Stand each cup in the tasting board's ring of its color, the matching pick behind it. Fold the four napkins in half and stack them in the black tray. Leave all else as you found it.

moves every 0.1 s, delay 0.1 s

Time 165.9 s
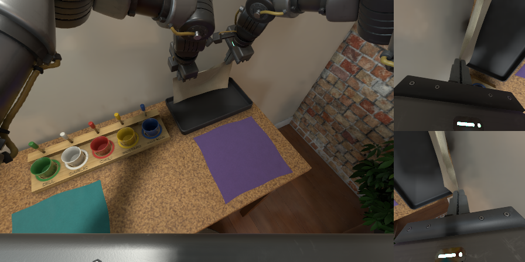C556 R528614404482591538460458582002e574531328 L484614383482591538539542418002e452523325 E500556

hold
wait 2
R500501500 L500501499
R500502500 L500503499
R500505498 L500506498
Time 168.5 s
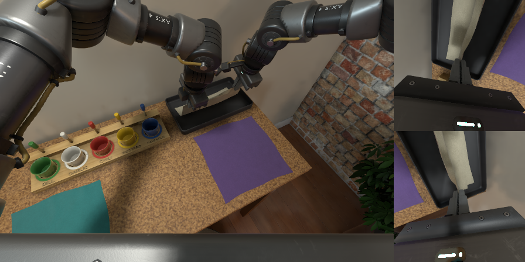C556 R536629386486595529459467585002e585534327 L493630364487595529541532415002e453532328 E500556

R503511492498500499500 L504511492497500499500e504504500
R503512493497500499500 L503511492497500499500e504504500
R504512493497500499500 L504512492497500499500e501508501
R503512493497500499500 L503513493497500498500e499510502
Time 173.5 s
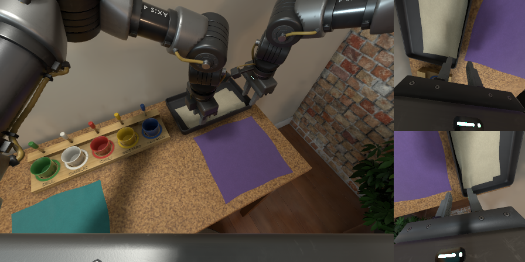C556 R545627366495599511457488590036e592530324 L501627345495599511543512410034e452529327 E500556

R518508463496502498504 L515509465496502498505
R518509462496502498500 L515509465495502498500
R518509462495501498500 L516509464495502498500
R516510464495501498500 L515509466496501498500e512507498
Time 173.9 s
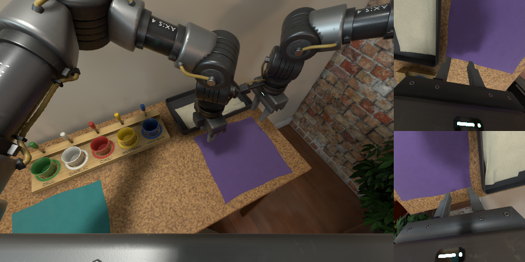C556 R552630351498600506460494591040e600530321 L508631331498600505540506409039e455533327 E500556

R515511467496501498500 L514511469496501498500
R511515475e509507497 L510515478
R507519484e506509499 L507519485499501500503
R504522490499501500500 L505521490
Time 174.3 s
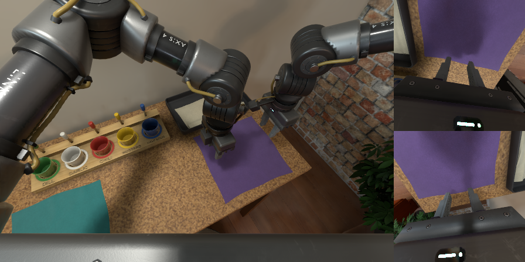C556 R558635338500600501461499592040e606532319 L513635319500600500539500408039e459537327 E500556

R504521492 L504521491
R503516494 L503516494
R502511495e504513500 L502511495
R501505497e505509499 L501505498500500499500
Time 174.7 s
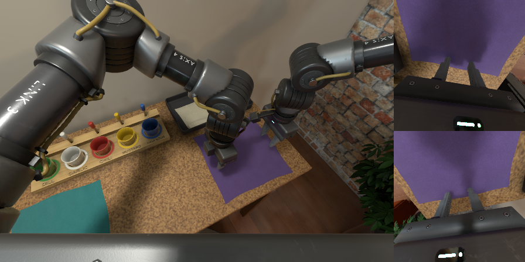C556 R560642335500600500461500592040e607538319 L515642315500600500539500408042e463543326 E500556

L500502499
hold
hold
R500500500 L500500500
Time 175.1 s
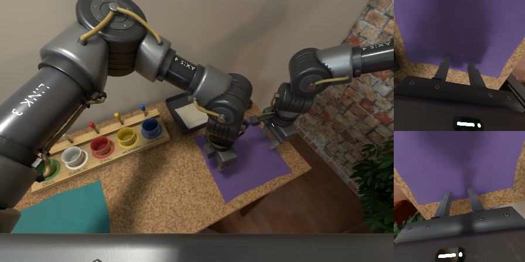C556 R560645334500600500461500592040e608540319 L515645315500600500539500408042e463545326 E500556

R500502500 L500501500
R499504500 L499504500
R498506500 L498506500
R497507500 L498507501
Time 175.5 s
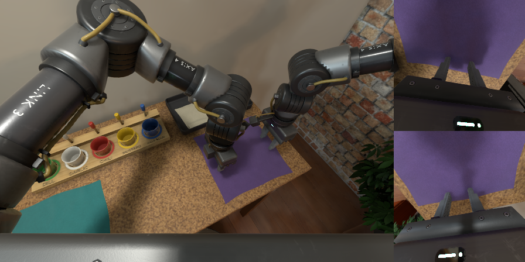C556 R560646334500600500461500592040e608541319 L515646315500600500539500408042e463545326 E500556

R497507501 L499507501
R498505501 L499505501
R499503500
L500502500500500500497
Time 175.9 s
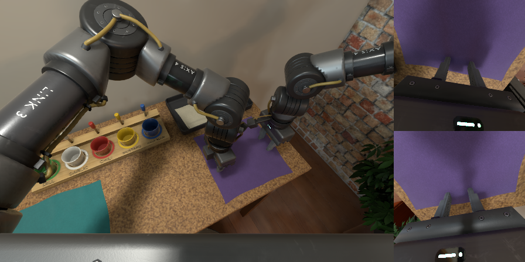C556 R559648334500600500461500592040e607543320 L515648315500600500539500408042e463547327 E500556

R500501500
hold
hold
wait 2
R500501500500500500496 L500502500500500500496
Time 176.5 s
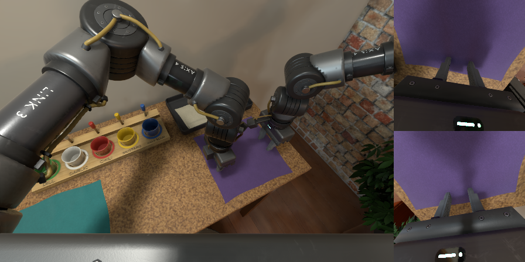C556 R559648334500600500461500592040e607543320 L515648315500600500539500408039e463547327 E500556

hold
R500501500500500500496 L500502500500500500497
hold
R500501500500500500497
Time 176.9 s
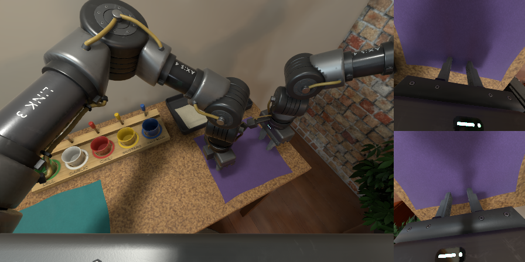C556 R559648334500600500461500592036e607543320 L515648315500600500539500408033e463547327 E500556

hold
hold
hold
R500501500500500500496 L499502500500500500496
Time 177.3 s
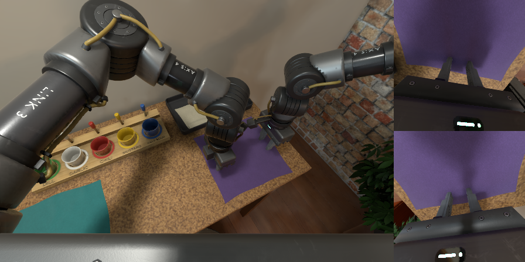C556 R559648334500600500461500592033e607543320 L515648315500600500539500408033e463547327 E500556

hold
hold
hold
L500502500500500500497
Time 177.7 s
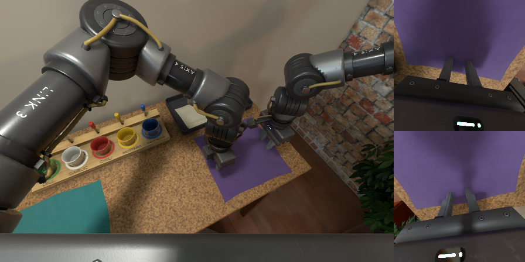C556 R559648334500600500461500592029e606543320 L514648315500600500539500408030e463547327 E500556

hold
R500501500500500500494 L500502500500500500496
hold
hold
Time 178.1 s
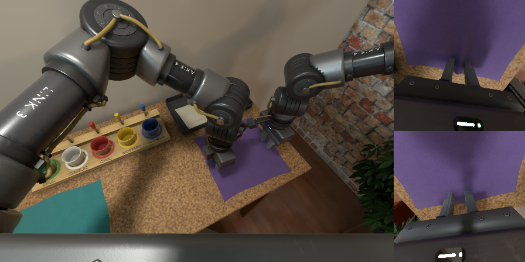C556 R559648334501600500461500592024e607543320 L515648315500600500539500408024e463547327 E500556

hold
R500501501500500500494 L500502500500500500493
hold
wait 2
R500501500500500500494 L500502500500500500494
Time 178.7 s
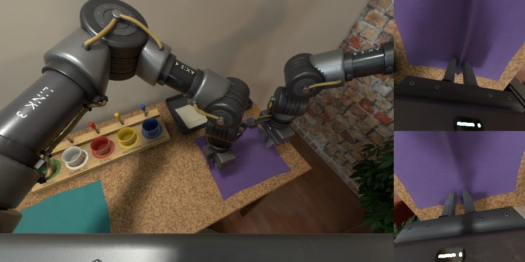C556 R559648334501600500461500592018e607543320 L515648315500600500539500408018e463547327 E500556

hold
hold
hold
R500501500500500500496 L499502500500500500496
hold
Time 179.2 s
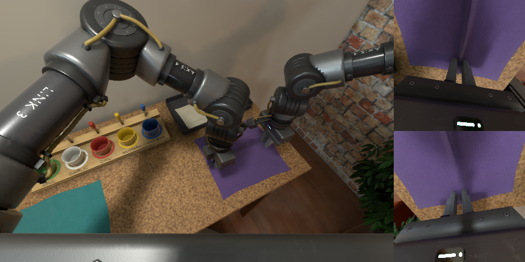C556 R559648334500600500461500592012e607543320 L515648315500600500539500408012e463547327 E500556

L499502500500500500497
hold
L500502499
hold
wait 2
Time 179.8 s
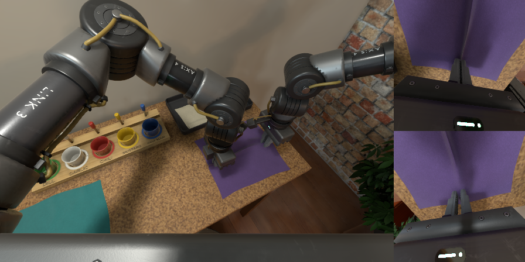C556 R559648334500600500461500592008e607543320 L515648316500600501539500408002e463547327 E500556

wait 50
R501500500 L500501499
R501499500
L500499499
R500498501500500500495 L500498499
R500494501 L499494499
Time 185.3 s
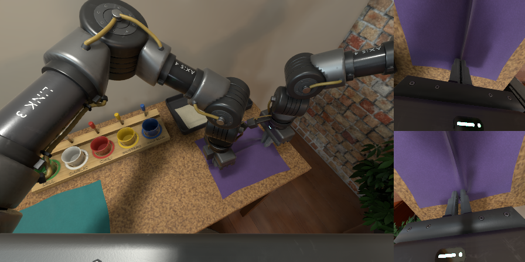C556 R559648334500600500461500592007e607543320 L515647315500600501539500408002e463547327 E500556

R500490500 L499491500
R502490499 L499488500
R501487500 L500487500
R501485500 L500485500
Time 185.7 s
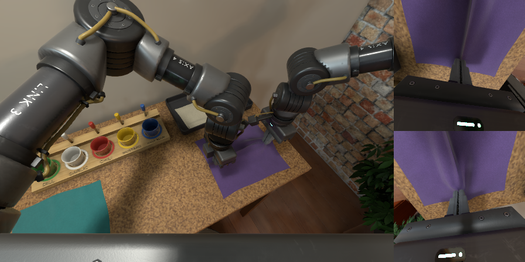C556 R559644334500600500461500592002e607541319 L515644315501600500539500408002e462545327 E500556

R500483500 L499484500
R500481500 L499481500
R500479500 L499479499e498480498
R500478500e500481496 L499478499e498481498
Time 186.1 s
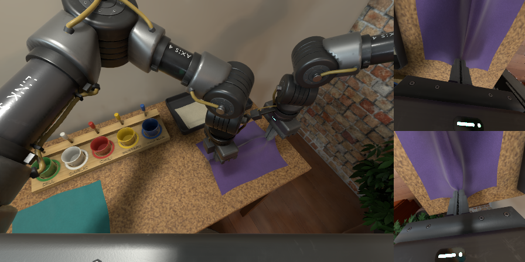C556 R559637334500600500461500592002e608536318 L515637315501600500539500408002e461540326 E500556

R500478500 L500478499e498484498
R500478500 L500478500e497484498
R500478500 L499479500
R500478500 L499478500
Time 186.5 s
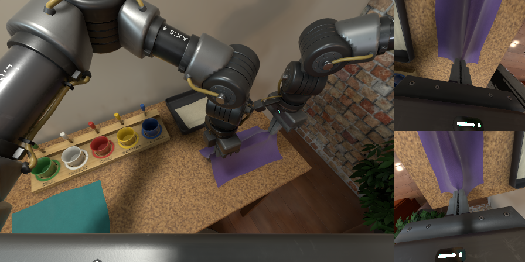C556 R559628334500600500461500592002e609529316 L514628315501600501539500408002e460533326 E500556

R500478501 L499478501
R499479502 L498478502
R498479505 L497479504
R497479506 L497479506
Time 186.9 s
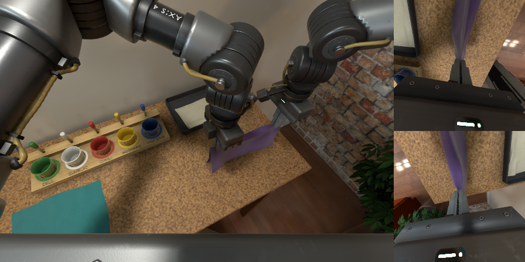C556 R559619335500600500461500592002e609523314 L514619316501600501539500408002e458526325 E500556

R497480507 L497480507
R497480507 L496480507
R497481506 L496481506
R497485505 L497485504
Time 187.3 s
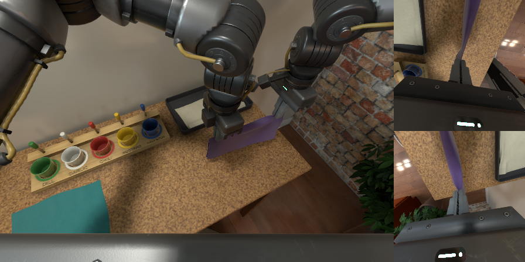C556 R558611337500600500461500592002e608518312 L513611318501600500539500408002e455520324 E500556

R498490503 L498490502
L499495502
R500498501
L500500500
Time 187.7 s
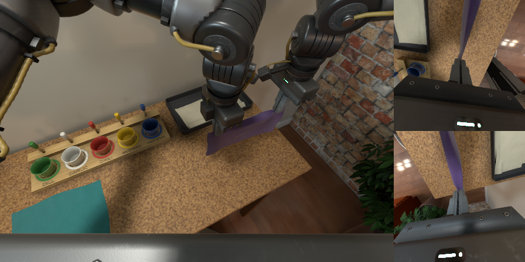C556 R557607338500600500461500592002e607515312 L512607320501600500539500408002e454517323 E500556

hold
hold
hold
hold
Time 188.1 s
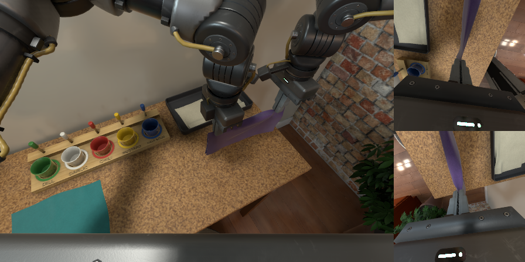C556 R557607339500600500461500592002e607515312 L512607320500600500539500408002e454517323 E500556

hold
hold
hold
hold
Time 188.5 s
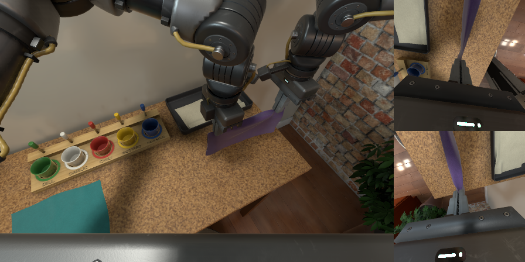C556 R557607339500600500461500592002e607515312 L512607320500600500539500408002e454517323 E500556

hold
hold
R500500502 L499500501
R499500504501500500500 L498499504
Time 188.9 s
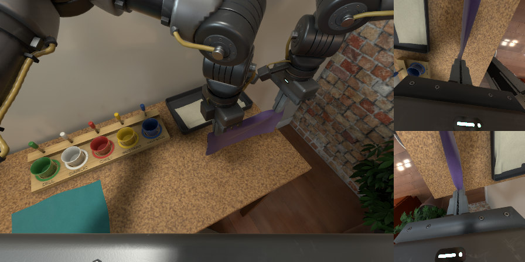C556 R557607339500600500461500592002e607515312 L512607320500600500539500408002e454517323 E500556

R495499510502500501500e495497502 L494499510502500501500e499494498
R492498517504499502500 L491498516504500502500
R489497523505499502500 L489498521505499502500
R487498526506499502500 L488497525505499503500
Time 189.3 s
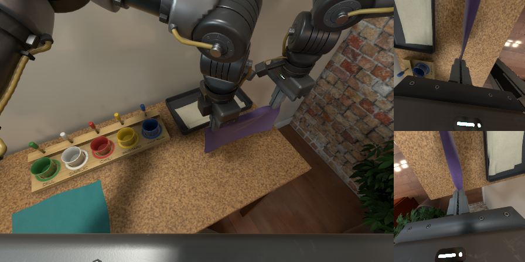C556 R555607344498600504461496592002e606515313 L510607324499600504539504408002e453516323 E500556

R486497529506499502500 L487497527505499503500
R486497529506499502500 L486497527506499503500e498490496
R486497528506499503500 L486498527506499503500e500485493
R487497528506499503500 L486497526506499503500e500487494
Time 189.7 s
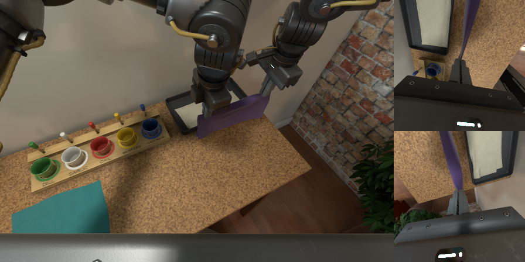C556 R549606355495599511459488591002e601516315 L505606335495599511540512409002e452514322 E500556

R487497528506499503500 L487497526506499502500
R487498528506499502500 L487498526506499502500
R486499528506500502500 L486499527505499503500
R486500528506500502500 L486499527505499503500
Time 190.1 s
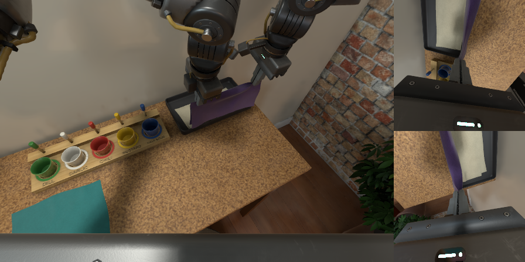C556 R544605365492598517459481589002e597517318 L500605345492598518541520411002e451510321 E500556

R486500528506500502500e486503506 L487500527505500503500
R487500528506499502500 L487501527505500502500
R486499528505499502500 L486501527505499502500
R486500528505499503500 L486500527505499502500
